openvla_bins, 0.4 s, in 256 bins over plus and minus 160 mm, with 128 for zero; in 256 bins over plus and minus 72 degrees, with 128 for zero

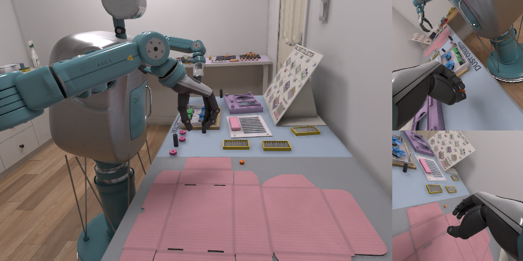R 5 -17 689, 6 92 39, 91 -21 35, 30, tips 15 24 124, 24 69 125, 6 69 125. L 11 -202 1377, 6 92 39, -1 -39 92, 7, tips 15 -33 125, 24 -55 126, 6 -55 125. Base. Camera 418, -6 -92 -39

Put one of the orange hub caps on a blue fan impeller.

128 128 128 128 128 128 79 128 128 128 128 128 128 128 128 128 137 151 60 128 133 131 0 128 127 127 128 128 128 128 128 128 128 128 128
